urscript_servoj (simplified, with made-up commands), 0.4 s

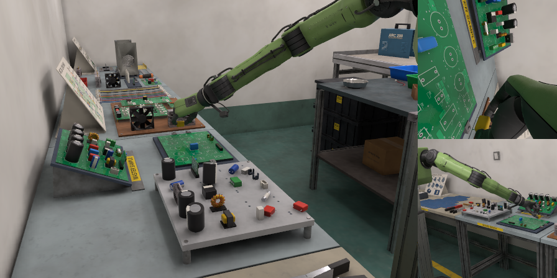R joints -24 68 69 -29 38, 337 -756 32, -14 -71 -69, 97 -24 5, 12, tips 16 27 124, 15 65 126, 7 45 63, -10 43 56. Torso joints 731. Base. Camera 954 384 414, -51 -79 -33, -84 55 -2
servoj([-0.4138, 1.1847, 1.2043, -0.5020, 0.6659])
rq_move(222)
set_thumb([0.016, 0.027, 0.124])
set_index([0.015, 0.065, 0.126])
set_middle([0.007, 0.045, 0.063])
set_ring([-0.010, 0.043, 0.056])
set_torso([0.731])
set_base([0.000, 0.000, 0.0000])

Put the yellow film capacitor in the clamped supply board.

servoj([-0.4371, 1.2066, 1.2228, -0.5119, 0.6973])
rq_move(255)
set_thumb([0.016, 0.036, 0.123])
set_index([0.015, 0.056, 0.123])
set_torso([0.703])
set_base([0.000, 0.000, 0.0001])
